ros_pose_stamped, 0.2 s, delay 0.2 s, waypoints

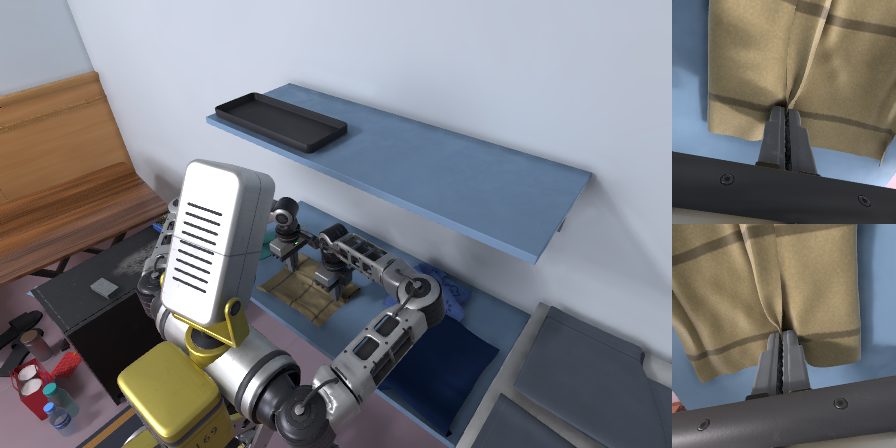R 407 20 19, 0 0 -100, 100 -1 0, 2. L 410 193 19, 0 0 -100, -100 1 0, 2. Base. Camera -152 -477 873, 59 51 -63, 64 -76 -3
right_pose: {position: {x: 0.4065, y: 0.0199, z: 0.0188}, orientation: {x: 0.711, y: 0.703, z: -0.001, w: 0.000}}
right_gripper: {position: 0.0022}
left_pose: {position: {x: 0.4101, y: 0.1933, z: 0.0187}, orientation: {x: -0.704, y: 0.710, z: -0.003, w: 0.001}}
left_gripper: {position: 0.0021}
base: {forward: 0.0000, left: 0.0000, turn_left: 0.000}

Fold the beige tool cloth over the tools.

right_pose: {position: {x: 0.4319, y: 0.0195, z: 0.0183}, orientation: {x: 0.708, y: 0.706, z: 0.002, w: 0.000}}
right_gripper: {position: 0.0000}
left_pose: {position: {x: 0.4351, y: 0.1936, z: 0.0183}, orientation: {x: -0.702, y: 0.713, z: -0.001, w: 0.000}}
left_gripper: {position: 0.0000}
base: {forward: 0.0002, left: 0.0001, turn_left: 0.000}
